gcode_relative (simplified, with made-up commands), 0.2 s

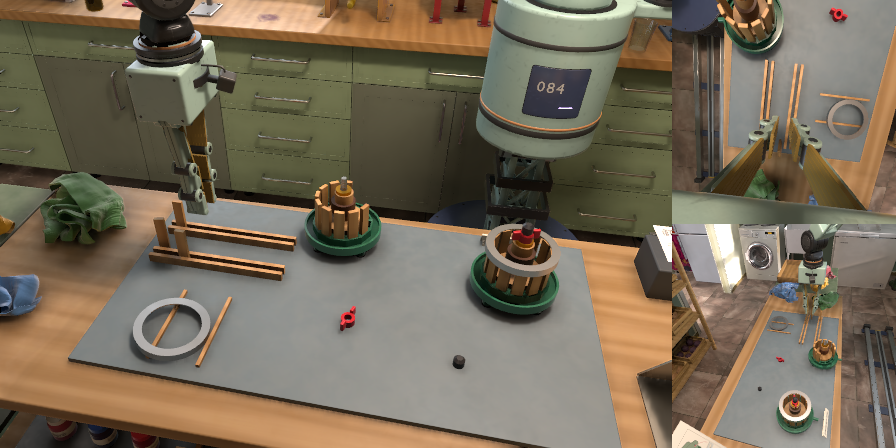R 661 -632 145, -2 3 -100, 100 -5 -2, 22. Camera 1368 -293 687, -77 -12 -62, -17 99 1

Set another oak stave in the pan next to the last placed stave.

G91 G1 X12.5 Y-21.4 Z-16.3 A-0.2 B-0.3 C-0.3 S22.0
